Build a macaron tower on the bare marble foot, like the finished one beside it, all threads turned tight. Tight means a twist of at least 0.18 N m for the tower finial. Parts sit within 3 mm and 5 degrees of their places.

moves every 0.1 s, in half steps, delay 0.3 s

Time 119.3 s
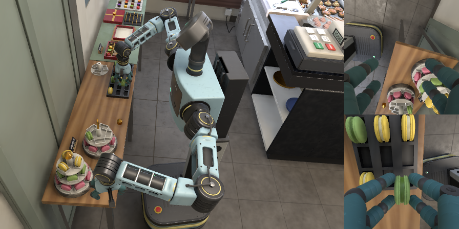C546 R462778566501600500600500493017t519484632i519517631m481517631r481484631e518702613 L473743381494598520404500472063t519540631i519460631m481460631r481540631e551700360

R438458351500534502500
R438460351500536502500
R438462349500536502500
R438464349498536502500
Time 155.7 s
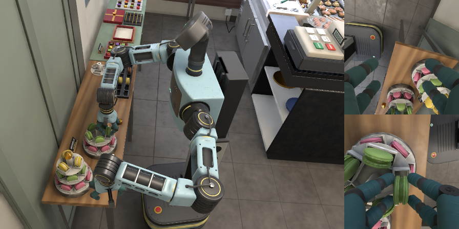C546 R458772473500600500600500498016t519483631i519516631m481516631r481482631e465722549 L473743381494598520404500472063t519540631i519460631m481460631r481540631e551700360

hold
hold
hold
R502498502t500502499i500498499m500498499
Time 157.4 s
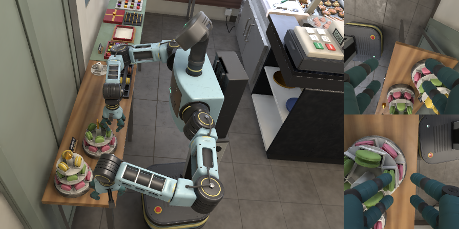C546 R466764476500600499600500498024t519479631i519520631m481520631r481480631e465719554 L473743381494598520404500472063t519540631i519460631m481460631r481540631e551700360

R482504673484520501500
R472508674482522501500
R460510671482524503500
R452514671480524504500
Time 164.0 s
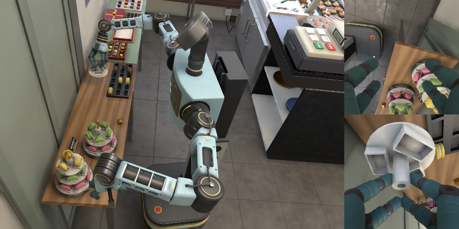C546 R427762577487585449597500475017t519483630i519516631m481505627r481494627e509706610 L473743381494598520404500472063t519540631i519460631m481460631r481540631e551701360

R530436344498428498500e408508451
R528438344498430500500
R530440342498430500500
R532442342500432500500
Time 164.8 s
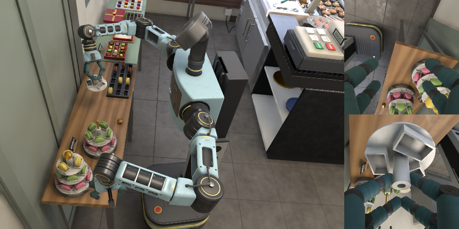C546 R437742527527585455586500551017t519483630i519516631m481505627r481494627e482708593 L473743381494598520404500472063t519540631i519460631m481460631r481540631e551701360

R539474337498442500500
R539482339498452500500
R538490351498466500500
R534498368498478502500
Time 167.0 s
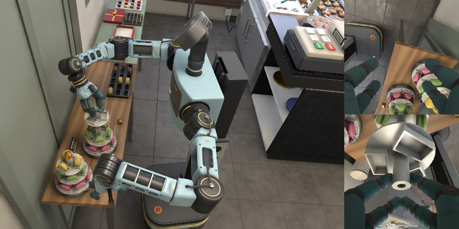C546 R449736471548585477543500590016t519483630i519516631m481505627r481494627e463706547 L473743381494598520404500472063t519540631i519460631m481460631r481540631e552701360

R504510502504512502500
R504512502504510502500
R504514502
R502514504
R502514502
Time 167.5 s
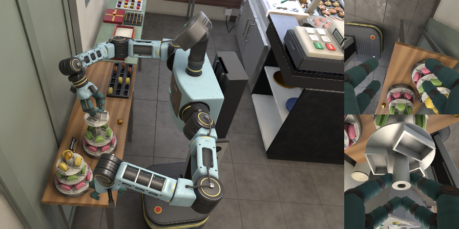C546 R449737471546586477547499588016t519483630i519516631m481505627r481494627e463706548 L473743381494598520404500472063t519540631i519460631m481460631r481540631e552701360

R502514502t500514495i500477489
R502514502
R502514504
R502514504
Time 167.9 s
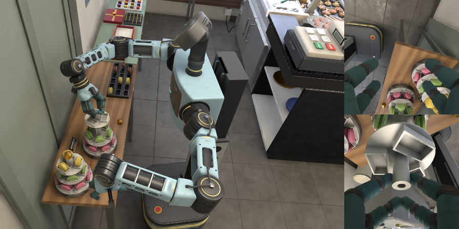C546 R450740471546586477548498588016t519483630i519516631m481505627r481494627e463707549 L473743381494598520404500472063t519540631i519460631m481460631r481540631e552701360

R502514502
R502514502
hold
hold
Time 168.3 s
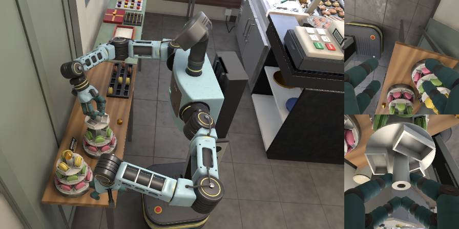C546 R449742471546586477548498588016t519483631i519516631m481505627r481494627e463709549 L473743381494598520404500472063t519540631i519460631m481460631r481540631e552701360

hold
hold
R502514502
R502528502
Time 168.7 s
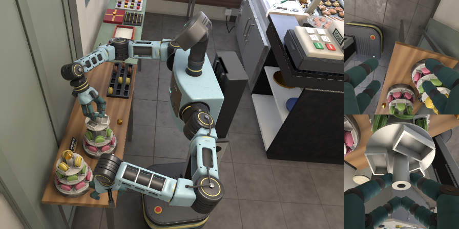C546 R449744471546586477548498588016t519483631i519516631m481505627r481494627e463709549 L473743381494598520404500472063t519540631i519460631m481460631r481540631e552701360

R502546502500500502500
R502552504
R502550504
R504540504
R502524502
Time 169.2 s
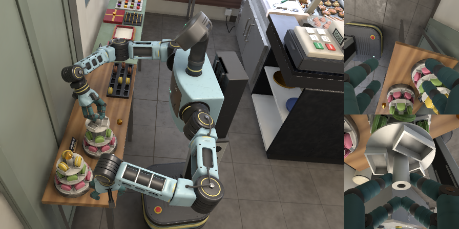C546 R449749471546586477548498588016t519483631i519516631m481505627r481494627e463712550 L473743381494598520404500472063t519540631i519460631m481460631r481540631e552701360

hold
R502502502
hold
hold
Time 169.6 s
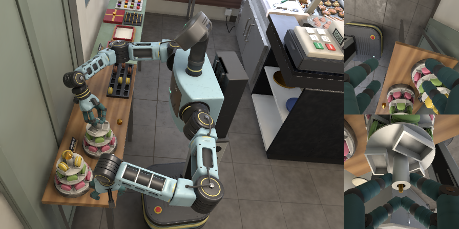C546 R450755471545586477548498588016t519483631i519516631m481505627r481494627e464714550 L473743381494598520404500472063t519540631i519460631m481460631r481540631e552701360

Rt500507498i500488496m500495498r500505498
R502496502t500501500i500501500m500499500r500499500
Rt500498500i500502500m500502500r500498500
R500492504t500496500i500504500m500504500r500496500
R491478509t500496500i500504500m500505500r500496500
R480460519
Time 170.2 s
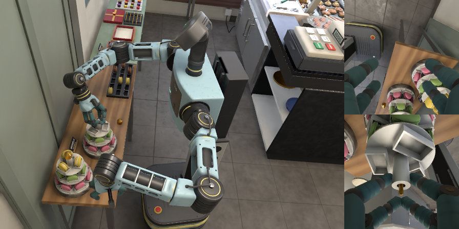C546 R450755471545586477548499588019t519482631i519517631m481506627r481492628e464714550 L473743381494598520404500472063t519540631i519460631m481460631r481540631e552701360

R473452536t500499500m500508502r500493502
R471456558502504502500m500510503r500492503
R479478593504512506500m500510503r500492503
R484500623507524511500m500507502r500494502e523494614
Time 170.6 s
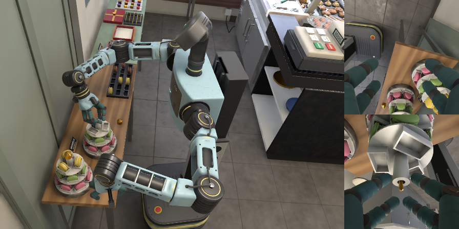C546 R448751472545586477548499588027t519478631i519521632m481510628r481488628e463712550 L473743381494598520404500472063t519540631i519460631m481460631r481540631e552701360

R494524650511538517500m500504501r500496501e543498648
R501540663515552519500m500503501e562498657
R507552667520560522500r500498500
R509558665525564520500
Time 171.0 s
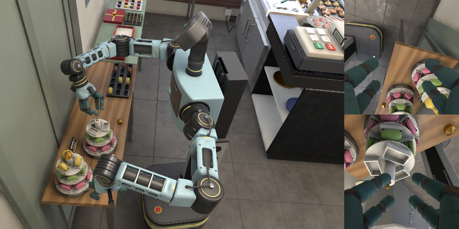C546 R443748487540588475555499584028t519478631i519522632m481520630r481480631e466710566 L473743381494598520404500472063t519540631i519460631m481460631r481540631e552701360

R511564663527566520500
R511566661529566518500
R512568659529566514500
R512568659531566512500
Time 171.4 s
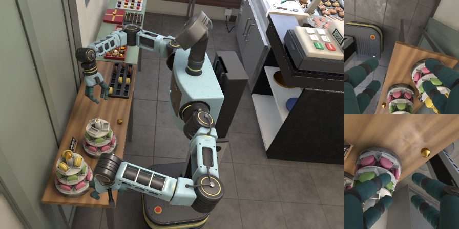C546 R443756513520595475579499561028t519478631i519522632m481522631r481478631e480710591 L473743381494598520404500472063t519540631i519460631m481460631r481540631e552700360

R512570657531564508500
R512570655532560506500
R510570647526548504500
R510568631520536502500
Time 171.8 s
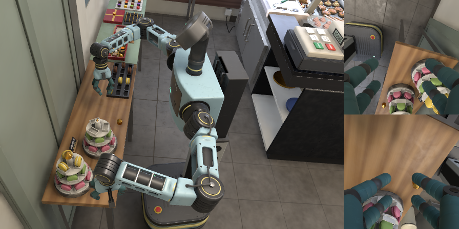C546 R444768539504599486596500528028t519478631i519522632m481522631r481478631e496709604 L473743381494598520404500472063t519540631i519460631m481460631r481540631e551700360

R506566597
R505558561
R504542530
hold
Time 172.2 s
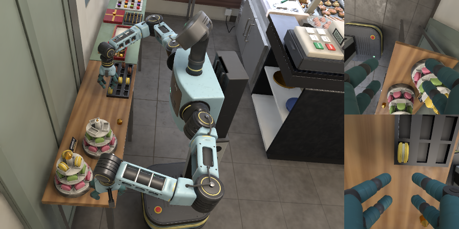C546 R445779563500600498600500501028t519478631i519522632m481522631r481478631e506708609 L473743381494598520404500472063t519540631i519460631m481460631r481540631e551700360

hold
hold
hold
hold
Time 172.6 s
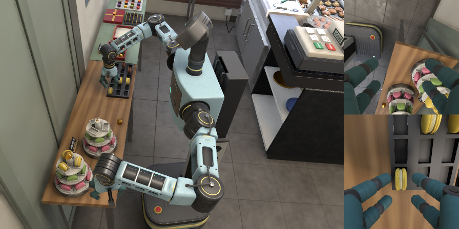C546 R446786568500600500600500499028t519478631i519522632m481522631r481478631e507708609 L473743381494598520404500472063t519540631i519460631m481460631r481540631e551700360

hold
R500498496
hold
hold
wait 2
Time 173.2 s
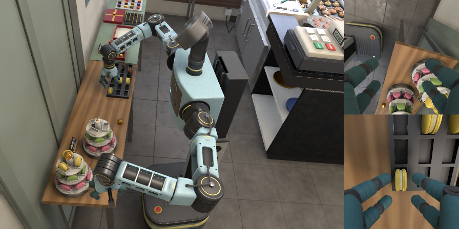C546 R446786568500600500600500499028t519478631i519522632m481522631r481478631e506708609 L473743381494598520404500472063t519540631i519460631m481460631r481540631e551700360

R500520500i500498499m500499500
R500540500t500503499i500493498m500494498r500505499
R500552500t500502500i500499500m500498500r500502500
R502548500t500503499i500495499m500495499r500504499
R502532500t500499501i500501501m500501501r500499501
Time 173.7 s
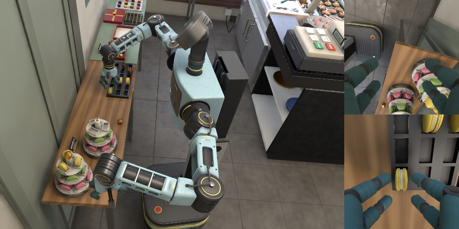C546 R445788568500600500600500499025t519479631i519520631m481521631r481478631e505709609 L473743381494598520404500472063t519540631i519460631m481460631r481540631e551700360

Rt500499500i500502500
Rt500499501r500499501
Ri500502500
Rm500501500
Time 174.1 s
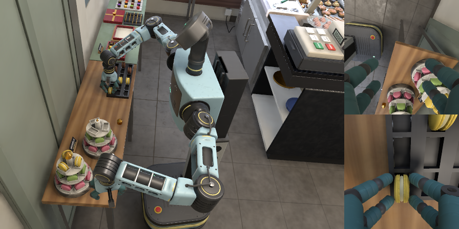C546 R445794568500600500600500499022t519480631i519518631m481519631r481480631e504711608 L473743381494598520404500472063t519540631i519460631m481460631r481540631e551700360

hold
Rt500506500i500496500m500494500r500505500
Rm500494500
R502496500t500506500i500495500r500505500
Rt500501499i500499500m500498499r500501499
R502494500t500503499i500496499m500494498r500505498
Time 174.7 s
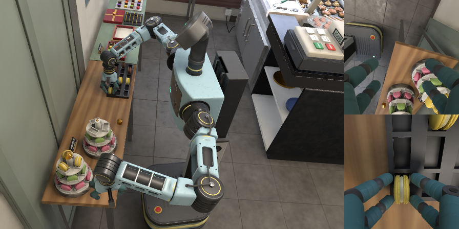C546 R445795568500600500600500499019t519483632i519518631m481517632r481482631e504711608 L473743381494598520404500472063t519540631i519460631m481460631r481540631e551700360

R502492500
R502482500t500503499
R500466500m500495498
R499444488
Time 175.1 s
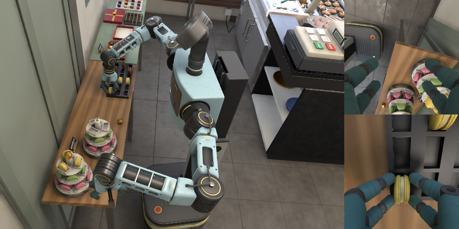C546 R445794568500600500600500499017t519484631i519518631m481517631r481483631e504711608 L473743381494598520404500472063t519540631i519460631m481460631r481540631e551700360

R497426468
R493414435500492498500
R486410399498482496500e440498471
R482412370501468492500
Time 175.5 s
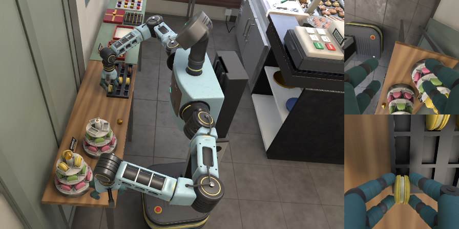C546 R445787566500600500600500499017t519485631i519518631m481516631r481483631e505709609 L473743381494598520404500472063t519540631i519460631m481460631r481540631e551700360

R479416354501456488500
R480420348503448486500
R478422344503444486500
R480424344503442486500
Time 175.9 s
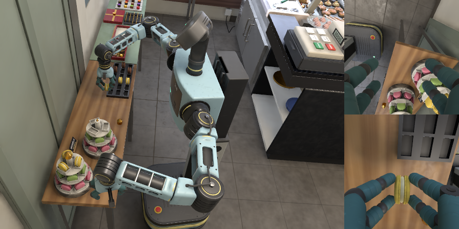C546 R442772548503600501599497513017t519485631i519518631m481516631r481483631e493709602 L473743381494598520404500472063t519540631i519460631m481460631r481540631e551700360

R480426342503442488500
R482428340505442488500
R485430338507442489500e422452339
R489434337507442489500e439428327 Le498500500
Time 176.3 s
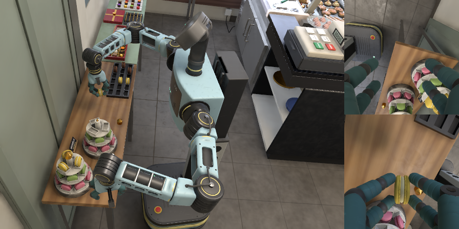C546 R439760522511599505589488544017t519485631i519518631m481516631r481483631e475709584 L473743381494598520404500472063t519540631i519460631m481460631r481540631e551700360

R491440335509442491500e462420316
R499452333509446493500e485432308
R507470332508450495500e508458302
R518494343506460496500i500495498
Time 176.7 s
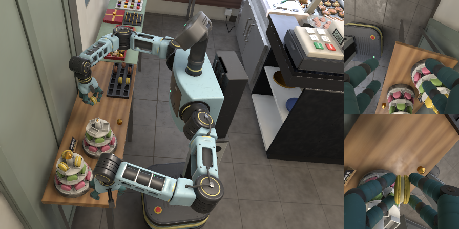C546 R436749496515598514569480569017t519485631i519518631m481516631r481483631e464700556 L473743381494598520404500472063t519540631i519460631m481460631r481540631e552700360

R527516362502472500500
R528532398500484500500
R525542440498492502500
R516540475
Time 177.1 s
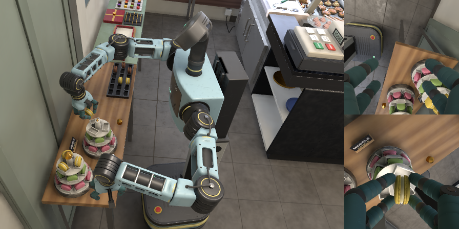C546 R438746470514596522550473583016t519484631i519517631m481516631r481483631e466695526 L473743381494598520404500472063t519540631i519460631m481460631r481540631e552700360

R508528495
hold
hold
hold
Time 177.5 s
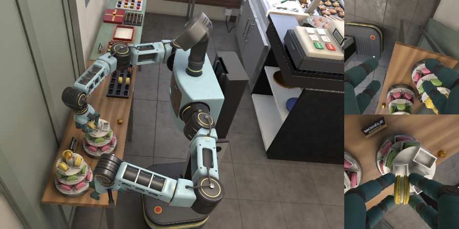C546 R441753462513597523547474584016t519484631i519517631m481516631r481483631e468698519 L473743381494598520404500472063t519540631i519460631m481460631r481540631e551700360

hold
hold
hold
R502498504
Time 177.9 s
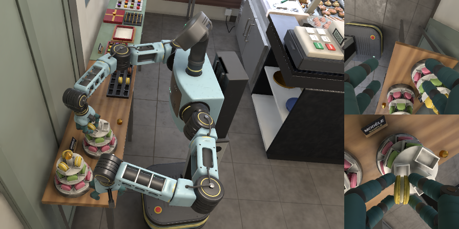C546 R441753462513597522547474584016t519484631i519517631m481516631r481483631e468699519 L473743381494598520404500472063t519540631i519460631m481460631r481540631e552700360

R502498506
hold
hold
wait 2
R504512506
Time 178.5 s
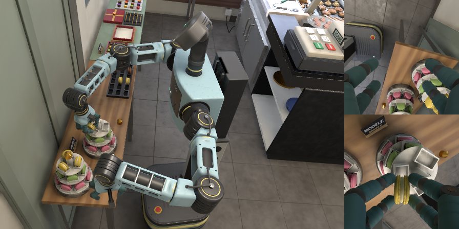C546 R441753462513597522547474585016t519484631i519517631m481516631r481483631e468698519 L473743381494598520404500472063t519540631i519460631m481460631r481540631e551700360

R503524510502498500500
R505534514
R505534514
R505528510
R505520508
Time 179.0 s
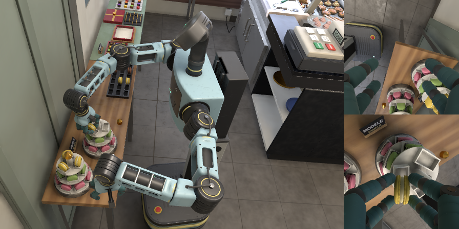C546 R441756463513597523546474585016t519484631i519517631m481516631r481483631e468700520 L473743381494598520404500472063t519540631i519460631m481460631r481540631e551700360

R504512504
R504506504
hold
hold
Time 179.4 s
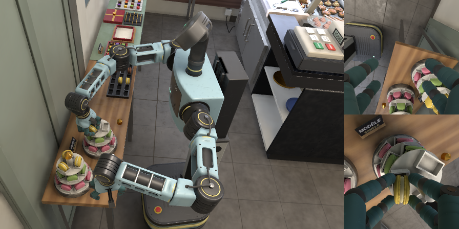C546 R441760464513596523546474585016t519484631i519517631m481516631r481483631e467702521 L473743381494598520404500472063t519540631i519460631m481460631r481540631e551700360

hold
Rt500501500i500498500m500498500r500502500
Rt500501500i500501500m500501500r500501500
Rt500498500i500502500m500502500r500498500
Rt500497500i500503500m500503500r500497500
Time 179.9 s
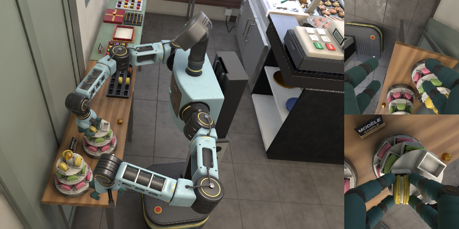C546 R442761464513596523546474585016t519484631i519517631m481516631r481483631e467702521 L473743381494598520404500472063t519540631i519460631m481460631r481540631e552700360

hold
Rt500497500
hold
L502498502
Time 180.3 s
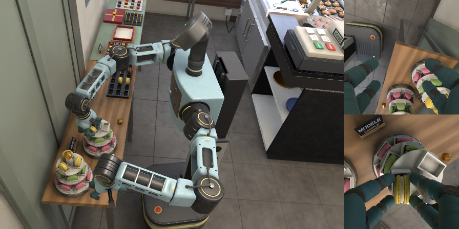C546 R442761464513596523546474585021t519482631i519519631m481519631r481481631e467702521 L473743381494598520404500472063t519540631i519460631m481460631r481540631e551700360

R502486500
R498464498
R502440502
R509422517
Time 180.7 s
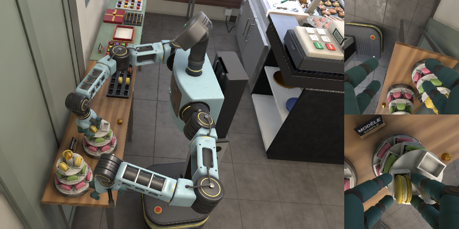C546 R442761464513596523546474585024t519480631i519520631m481520631r481479631e467702521 L473743381494598520404500472063t519540631i519460631m481460631r481540631e551700360

R518420546498504502500e486450555
R526430580498510502500e481446595
R529452615496520502500e481454635
R531478643494530502500
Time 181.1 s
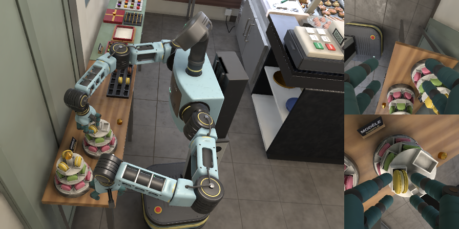C546 R442751465512597523546474585024t519480631i519520631m481520631r481479631e466696524 L473743381494598520404500472063t519540631i519460631m481460631r481540631e552700360

R531504661494538504500
R529522669494542504500
R527536671494546506500
R525544668494546506500
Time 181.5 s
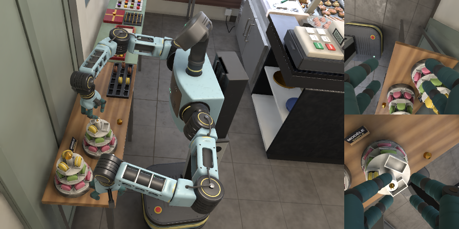C546 R446744482512597519556478580024t519480631i519520631m481520631r481479631e464690549 L473743381494598520404500472063t519540631i519460631m481460631r481540631e551701360

R523550666494548506500
R523554666494548506500
R521556666493548508500
R521558666495548510500
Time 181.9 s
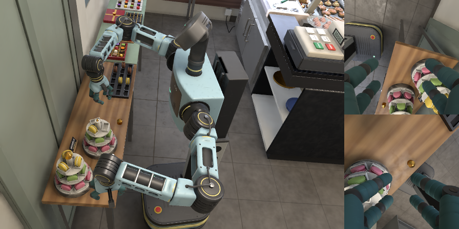C546 R449750509512599511575484564024t519480631i519520631m481520631r481479631e472694578 L473743381494598520404500472063t519540631i519460631m481460631r481540631e552701360

R519558664497546510500
R519560664497546510500
R517560662497546510500
R517562664499548510500
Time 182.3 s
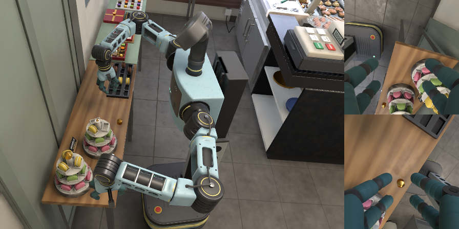C546 R452758535509599504590490543024t519480631i519520631m481520631r481479631e490700600 L473743381494598520404500472063t519540631i519460631m481460631r481540631e552701360

R517562664501546510500
R517564664501540508500
R516564656501532508500
R515564644502522506500
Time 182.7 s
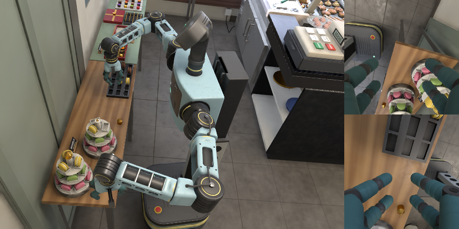C546 R454768561504600500598496519024t519480631i519520631m481520631r481479631e512704611 L473743381494598520404500472063t519540631i519460631m481460631r481540631e551701360

R513562617502514504500
R510560581
R506548549e506506498
Re498508498
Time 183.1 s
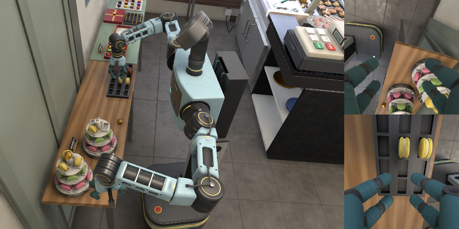C546 R456778585500600499600500502024t519480631i519520631m481520631r481479631e525704614 L473743381494598520404500472063t519540631i519460631m481460631r481540631e551700360

R503512508
hold
hold
hold
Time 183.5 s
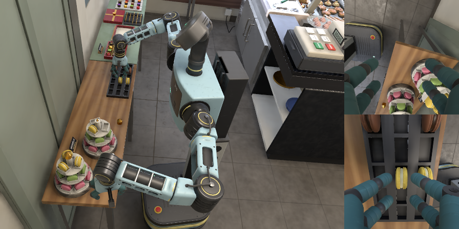C546 R457786593500600499600500499024t519480631i519520631m481520631r481479631e526705614 L473743381494598520404500472063t519540631i519460631m481460631r481540631e551700360

hold
hold
R500498498
R500498496
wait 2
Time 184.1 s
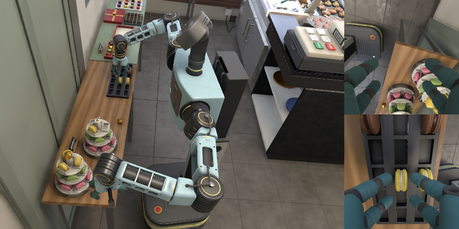C546 R457786593500600499600500499024t519480631i519520631m481520631r481479631e526705614 L473743381494598520404500472063t519540631i519460631m481460631r481540631e551700360

hold
hold
R502520500502500500500
R502540498
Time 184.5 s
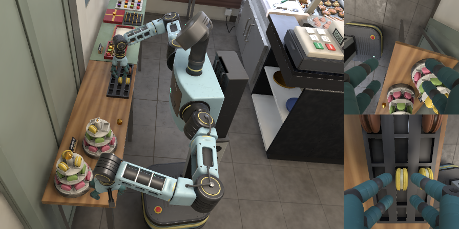C546 R457786593500600499600500499024t519480631i519520631m481520631r481479631e526705614 L473743381494598520404500472063t519540631i519460631m481460631r481540631e551700360

R502552498
R502548500
R502530500
R504516500500502500500
hold
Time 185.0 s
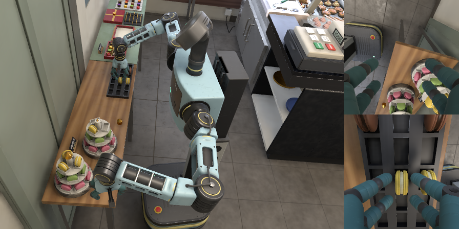C546 R457792593500600500600500499024t519480631i519520631m481520631r481479631e523705614 L473743381494598520404500472063t519540631i519460631m481460631r481540631e551700360

hold
hold
R500480500
R500460500
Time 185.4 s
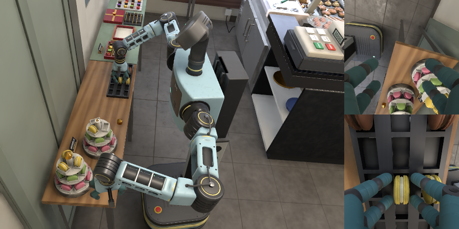C546 R457795593500600500600500499024t519480631i519520631m481520631r481479631e522706614 L473743381494598520404500472063t519540631i519460631m481460631r481540631e551700360

R500440498500504500500
R500434496500506500500
R496444494500508500500
R493462491500508500500
